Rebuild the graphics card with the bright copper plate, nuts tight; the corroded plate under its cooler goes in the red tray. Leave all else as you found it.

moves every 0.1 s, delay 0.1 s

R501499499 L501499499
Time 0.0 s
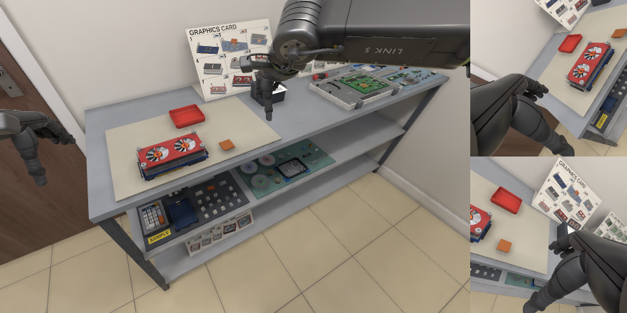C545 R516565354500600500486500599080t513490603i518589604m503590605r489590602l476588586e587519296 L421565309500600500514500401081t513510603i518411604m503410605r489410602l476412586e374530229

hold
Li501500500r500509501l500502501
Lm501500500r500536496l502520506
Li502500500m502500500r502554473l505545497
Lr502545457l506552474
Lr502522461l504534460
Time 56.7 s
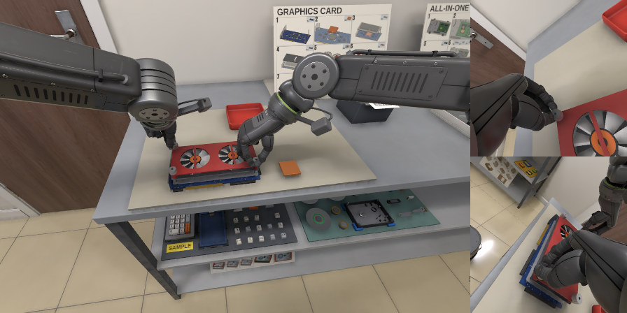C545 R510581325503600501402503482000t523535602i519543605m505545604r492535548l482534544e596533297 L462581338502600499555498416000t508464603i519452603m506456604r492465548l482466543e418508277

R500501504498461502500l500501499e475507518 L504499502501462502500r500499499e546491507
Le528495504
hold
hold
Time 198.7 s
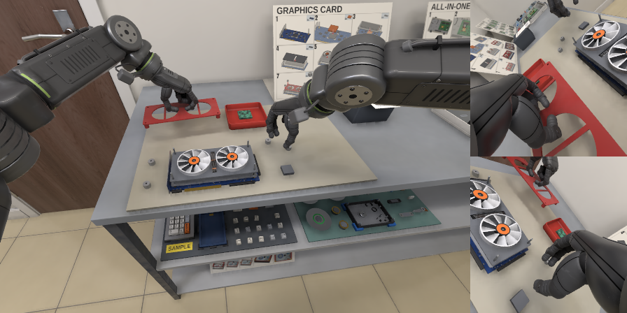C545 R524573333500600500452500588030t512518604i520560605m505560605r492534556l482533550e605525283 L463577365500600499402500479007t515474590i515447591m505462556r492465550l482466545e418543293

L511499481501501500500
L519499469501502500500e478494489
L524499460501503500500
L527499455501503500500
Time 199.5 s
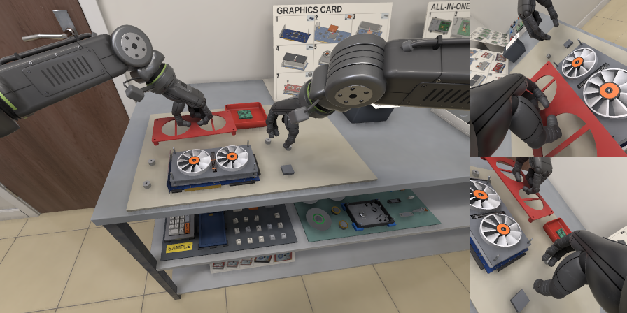C545 R524573333500600500452500588030t513518604i520560605m505560605r492534556l482533550e605525283 L475577347499600502402499482007t515474590i515447591m505462556r492465550l482466545e407540287

L527499457500503499500e494492494
L522501464500503499500e497493496
L515505475e498498498
L509506485
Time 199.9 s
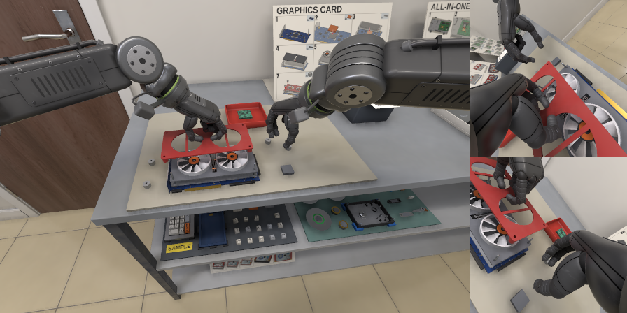C545 R524573333500600500452500588030t513518604i520560605m505560605r492534556l482533550e605525283 L484577334499600503401499486007t515474590i515447591m505462556r492465550l482466545e404537285

L504504492
L501502496500500500500
L500500498
hold
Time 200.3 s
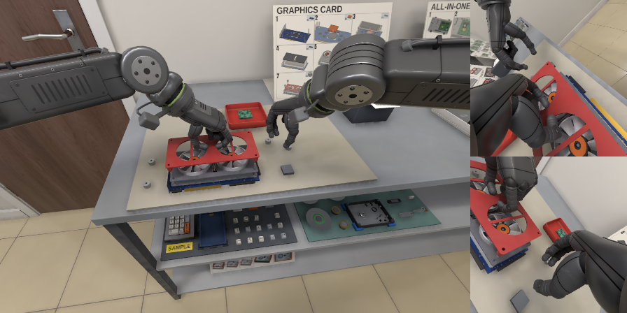C545 R524573333500600500452500588030t513518604i520560605m505560605r492534556l482533550e605525283 L486579330499600502401499487007t515474590i515447591m505462556r492465550l482466545e404537284

hold
L500502499
L500504499500501501500
L500506499
L499506499
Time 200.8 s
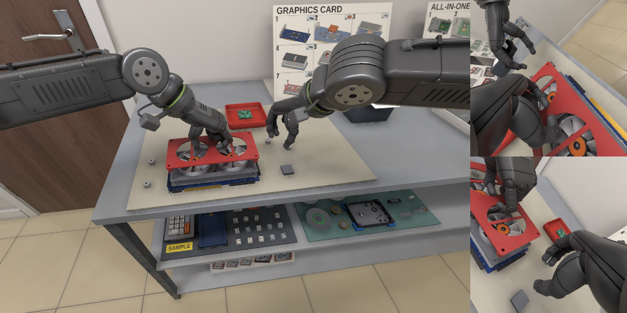C545 R524573333500600500452500588030t513518604i520560605m505560605r492534556l482533550e605525283 L486580330499600502401499487007t515474590i515447591m505462556r492465550l482466545e404537284

L499505499
L499504499
L500504499
L500504499
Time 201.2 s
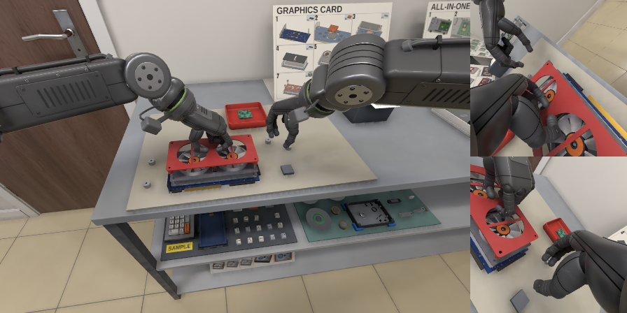C545 R524573333500600500452500588030t513518604i520560605m505560605r492534556l482533550e605525283 L486581330498600502401498487007t515474590i515447591m505462556r492465550l482466545e404538285

hold
hold
hold
hold
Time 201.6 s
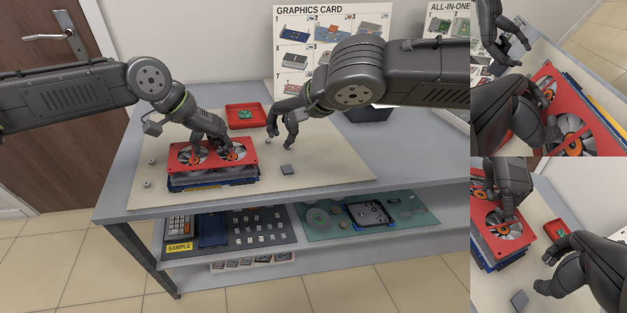C545 R524573333500600500452500588030t513518604i520560605m505560605r492534556l482533550e605525283 L486583330498600502401498487007t515474590i515447591m505462556r492465550l482466545e404539285

L500503499
L500506499
L500509499
L500510499t500497499i501503498
Lt500499500i500501500
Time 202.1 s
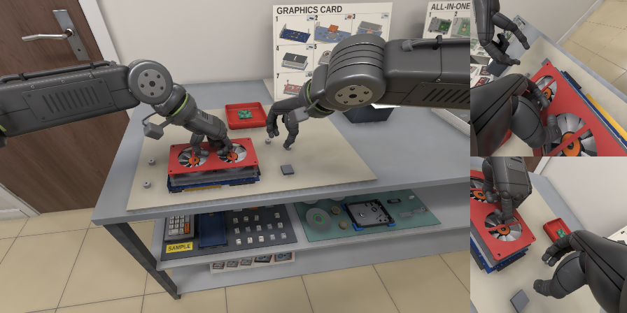C545 R524573333500600500452500588030t513518604i520560605m505560605r492534556l482533550e605525283 L486584330498600502401498487007t515475590i515447591m505462556r492465550l482466545e404539285

Lt500501500i500499500
Li500498500
Lt500502500i500498500
Lt500503500i500497500
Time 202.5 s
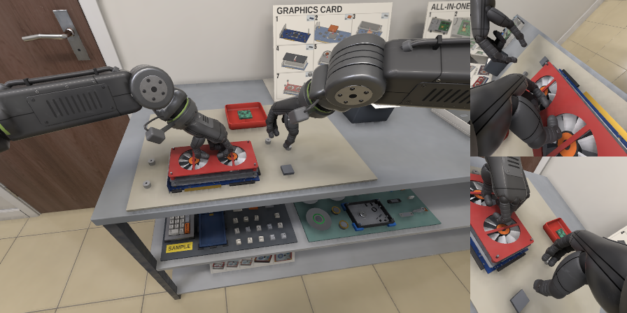C545 R524573333500600500452500588030t513518604i520560605m505560605r492534556l482533550e605525283 L486586330498600502401498487009t515475590i515446591m505462556r492465550l482466545e404540285

Lt499507500i499494500m500500501r500500501l500500501
L499500499t499508501i499493500m500501503r500500502
Lt499505500i499494500m500501504r500500503l500500501
Lm500500504l500500501
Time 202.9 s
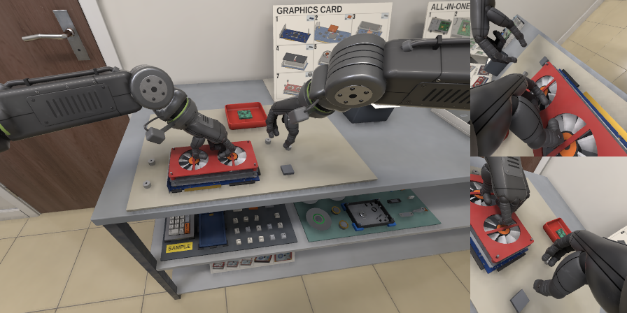C545 R524573333500600500452500588030t513518604i520560605m505560605r492534556l482533550e605525283 L486586330498600502401498487017t514482591i514441591m505463557r492465551l482466546e404540285

Lm500500503l500500501
Lm500500502r500500502l500500501
Lm500500502r500501503l501501503
L500494499
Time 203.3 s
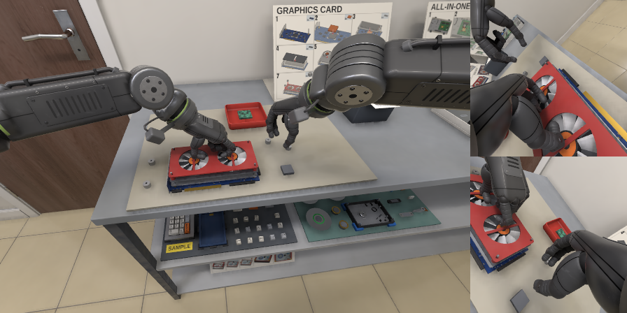C545 R524573333500600500452500588030t513518604i520560605m505560605r492534556l482533550e605525283 L486586330498600502401498487020t514483590i514437591m505463561r492465554l482466547e404541285

L500485499
L500476499
L500471499
L500474499e502488498
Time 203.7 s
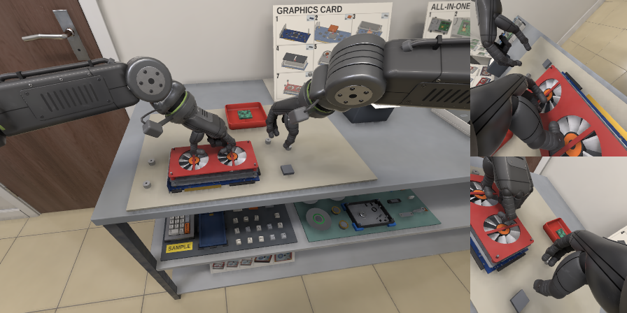C545 R524573333500600500452500588030t513518604i520560605m505560605r492534556l482533550e605525283 L486582330498600502401498487021t514483590i514437591m505463562r492466556l482467550e404539285

L500483499e503489499
Le502495500
hold
hold
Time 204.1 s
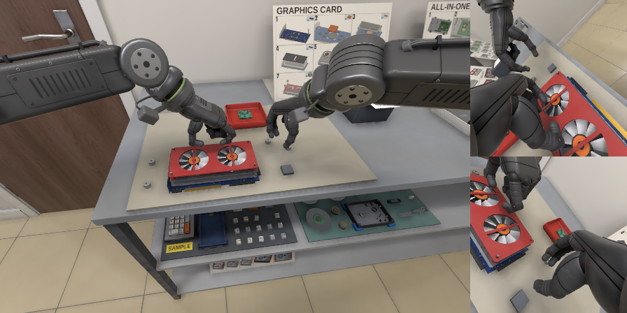C545 R524573333500600500452500588030t513518604i520560605m505560605r492534556l482533550e605525283 L486577330498600502401498487021t514483590i514437591m505463562r492466556l482467550e405536284

L499499498
hold
Lt500502503i500497504m500500503
Lt500509510i501489511m499497518
Lt502519514i501479513m499478537
